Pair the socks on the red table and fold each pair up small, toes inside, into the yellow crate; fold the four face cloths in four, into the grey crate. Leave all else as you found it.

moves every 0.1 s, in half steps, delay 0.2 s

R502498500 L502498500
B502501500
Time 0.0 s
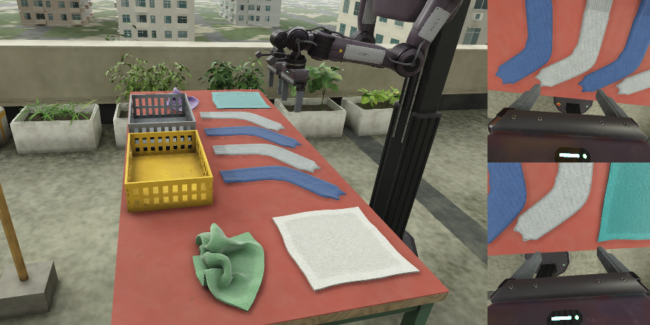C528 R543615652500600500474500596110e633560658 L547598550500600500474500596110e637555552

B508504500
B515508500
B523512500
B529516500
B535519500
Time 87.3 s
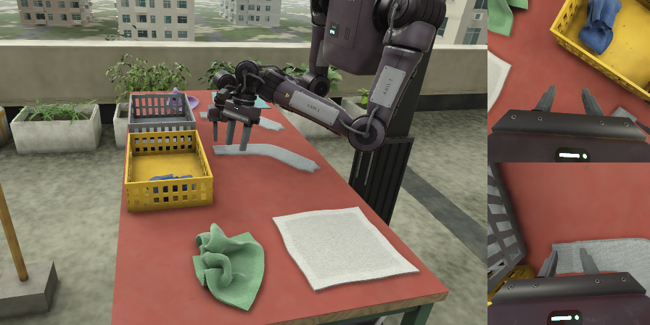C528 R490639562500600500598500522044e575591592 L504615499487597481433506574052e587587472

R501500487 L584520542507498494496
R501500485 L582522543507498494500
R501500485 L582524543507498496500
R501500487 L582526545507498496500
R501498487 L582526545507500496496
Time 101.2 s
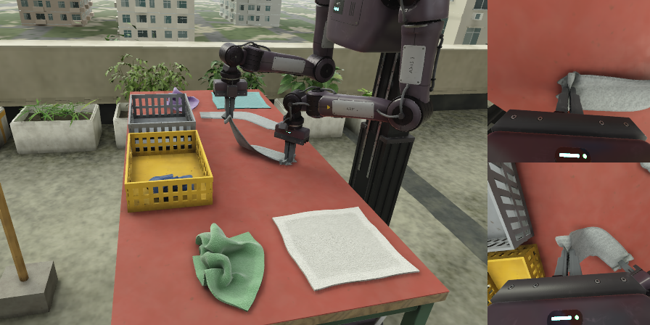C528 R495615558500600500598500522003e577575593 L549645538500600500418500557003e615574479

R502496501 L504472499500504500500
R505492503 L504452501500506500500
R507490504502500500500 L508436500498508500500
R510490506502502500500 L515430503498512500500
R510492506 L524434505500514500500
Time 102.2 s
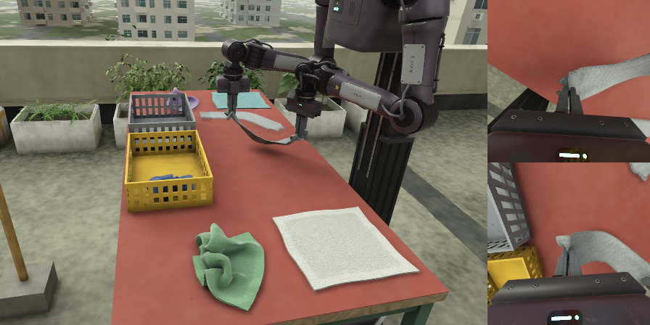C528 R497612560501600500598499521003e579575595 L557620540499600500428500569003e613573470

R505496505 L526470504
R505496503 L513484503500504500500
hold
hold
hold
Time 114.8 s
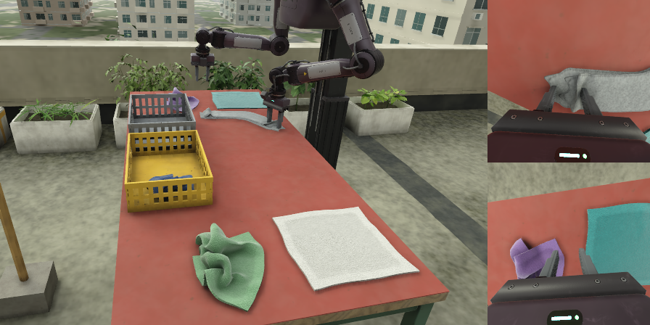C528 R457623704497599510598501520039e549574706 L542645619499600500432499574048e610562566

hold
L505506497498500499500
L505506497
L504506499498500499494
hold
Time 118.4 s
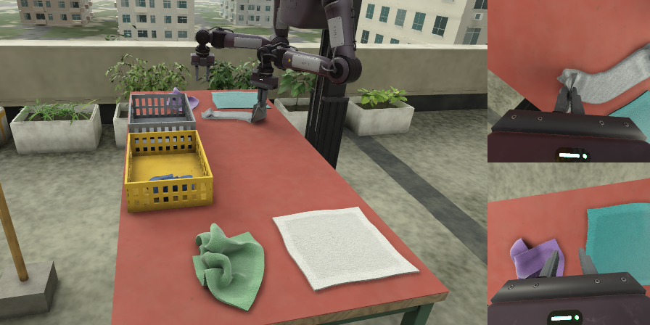C528 R457623704497599510598501520039e549574706 L527626629496600496417499555007e591569566

L476492512499490504500
L489496507
hold
hold
hold
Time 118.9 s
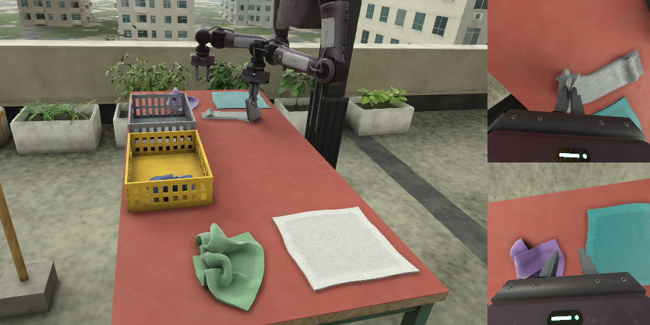C528 R457623705497599510598501520039e549574706 L518622632493600495411496545007e582571569

hold
hold
L503500497
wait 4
L491500504499494502500
L478500509499490502500
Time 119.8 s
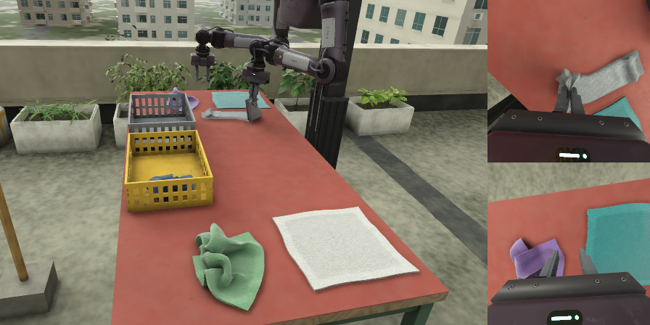C528 R457623704497599510598501520039e549574706 L518622632493600495411496545007e583571569

L464498514499486504500
L457500518499482504500
L452502521499482506500
L452504523497482507500
L455508521497482507500
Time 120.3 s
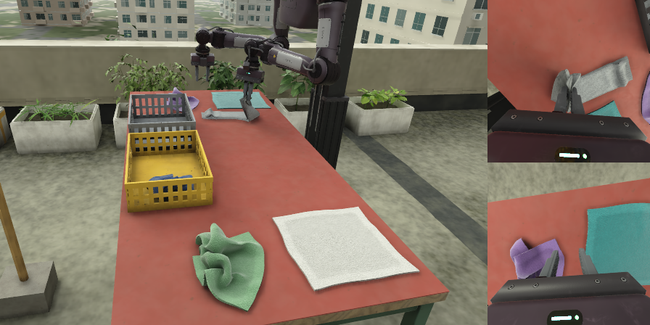C528 R457623704497599510598501520039e549574706 L511623635491599493407494536007e576573573

L457516518499484506500
L461524517499484504500
L463530517499484504500
L467534516499486506500
L470538513499486506500
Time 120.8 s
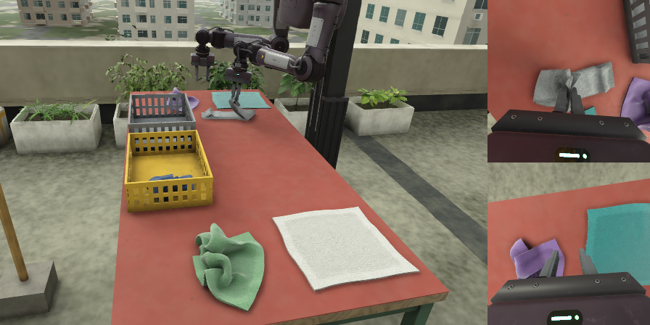C528 R457623705497599510598501520039e549574706 L498627641488599489402490520007e565573582

L474540510499486506500
L478542509499488506500
L487536505499490506500
L494526501499492504500
L500514500
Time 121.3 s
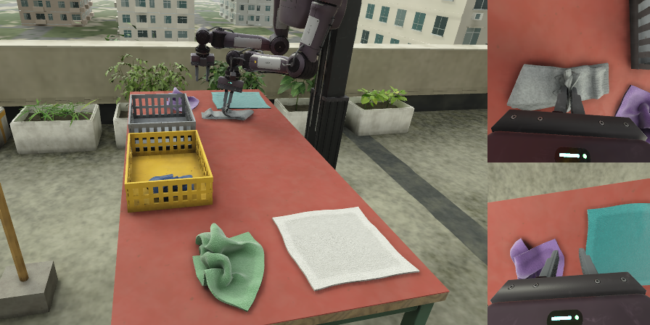C528 R457623705497599510598501520039e549574706 L489638645484598486401485507007e560573591

hold
hold
hold
L502498500502502501506
L500498500502502501521
L498498499
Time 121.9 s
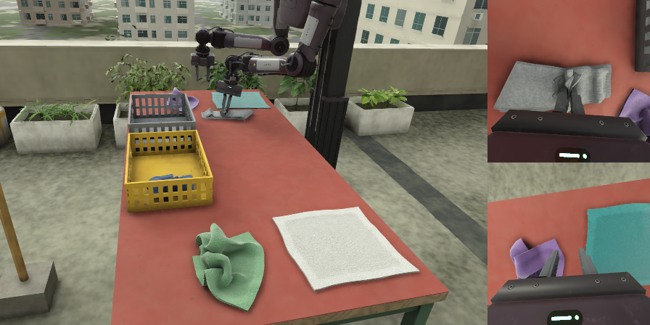C528 R457623705497599510598501520039e549574706 L488642646483597485401483504007e560572593

L492496500500500500526
L490494500
L492494500
L495492497
L497488497
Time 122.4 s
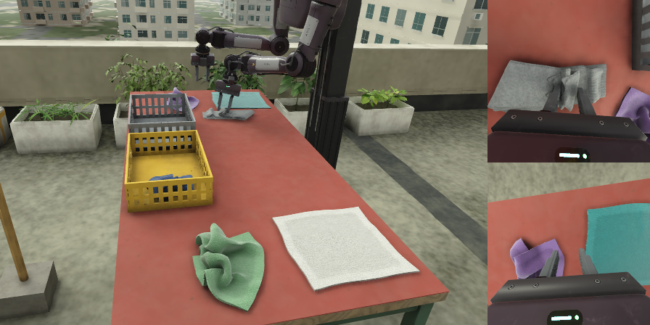C528 R457623705497599510598501520039e549574706 L486641646483597486402483505033e559572593

R503498497 L500474498
R503500495 L503460497500500500507
R504500489 L510454491500508498500
R506500480 L518454481499516496515
R506500466498500500500 L527464459497524495500
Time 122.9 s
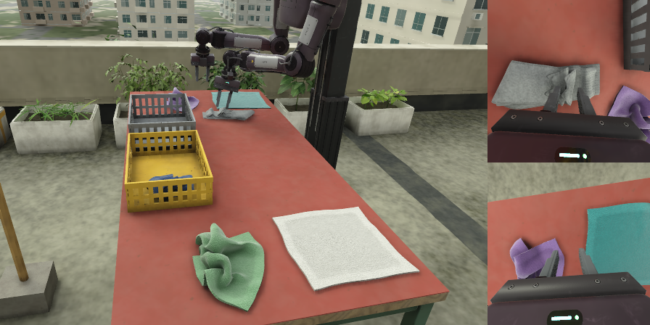C528 R457623704497599510598501520039e549574706 L485635646483597486402483505033e558572592

R508502455498500499500 L535478437496528493515
R509502449498500499500 L540486423498528492500
R508504447498500500503 L541488419499526494507
R508504445496500501500 L539490419497524495500
R508504445496500499500 L537490422497524495507
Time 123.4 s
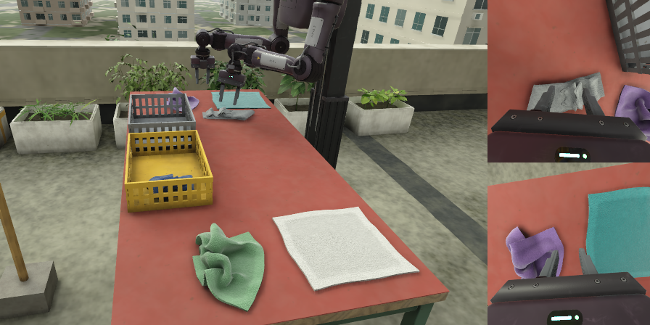C528 R458624696498600509598500520039e549574706 L491627635485598487404488524054e566573579

R509506440 L536492424497528495500
R510508436498500499500 L535494428494530493508
R513508433496500499500 L530494436494532493500
R514508429 L526496443495534495507
R514508427496500499500 L525496447495534497500
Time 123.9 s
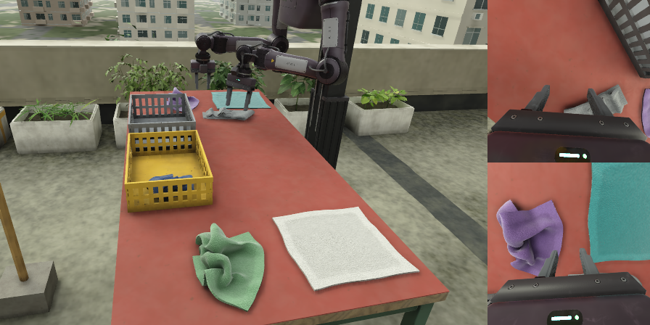C528 R460626678499600506598500520042e547574704 L502625611487598488414495551076e584571568

R516510428496500499500 L524496451495534497507
R515512431496500499500 L521498458495534495500
R514512437496500499500 L516498463495534495508
R512514444 L511498469495534497500
R513516450496500501500 L510498473496534499508
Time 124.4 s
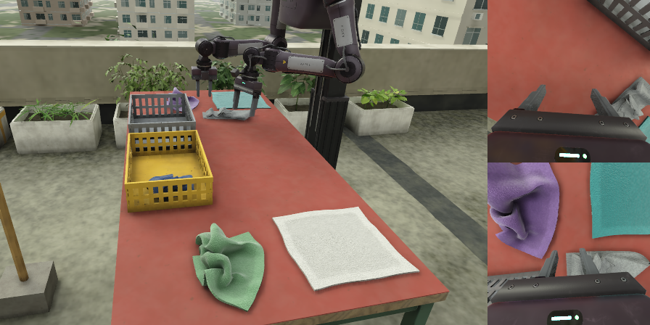C528 R463629660500600503598500520042e544575699 L508624598487599488433500574090e599568568

R514520454 L509498475494534501500
R512522456 L507498478494534501505
R507518470 L505498485496528501500
R503514487 L501500494496518501500
L502500500498510500500
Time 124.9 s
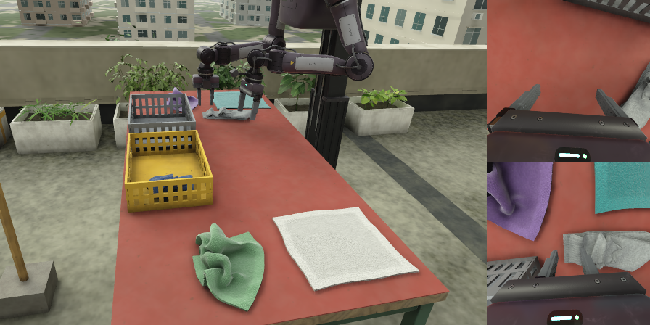C528 R467635644500600500598500520042e542574694 L511623589485598488465506593110e606566570

hold
R502498501
hold
hold
hold
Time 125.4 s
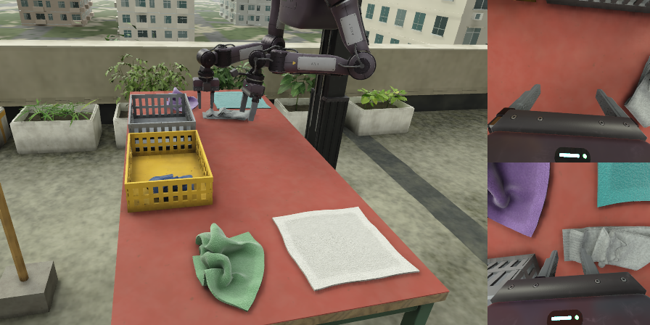C528 R467637642500600500598500520042e541574693 L511624588483598489474506596110e608565571

R500500502 L500498502
hold
L501498504
hold
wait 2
R515508503500504500500
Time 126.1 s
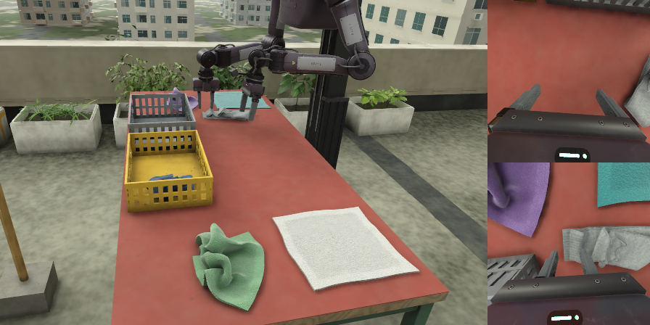C528 R467637642500600500598500520042e541574693 L511623588483598489473506596110e607566570

R526520504500506500500
R521530503500504500500
R509532502500502500500
R502520501
hold
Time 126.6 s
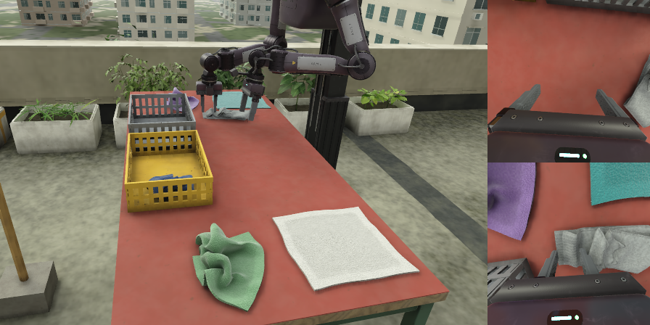C528 R471642642500600500599500517042e544574694 L511623588483598489473506596110e607566570

hold
R502498501
hold
R502502501
R502504501
R500506502
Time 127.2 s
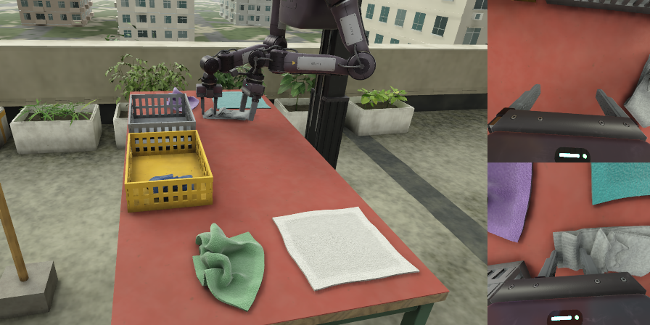C528 R471643642500600500599500517042e544574694 L511623588483598489473506596110e607566570

R500508502
R502508501
R502506501
hold
hold
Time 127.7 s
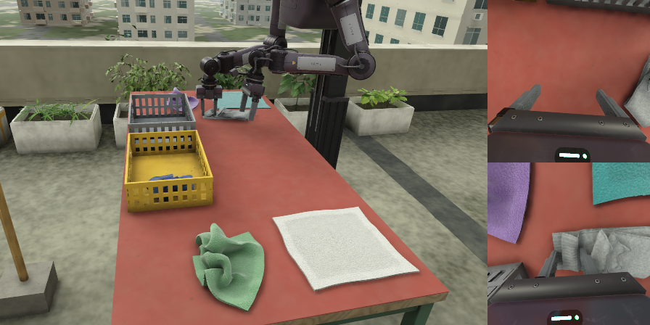C528 R471645643500600500599500517042e544574693 L511623588483598489473506596110e607565570

hold
R502506501
hold
R502506501500502500494
hold
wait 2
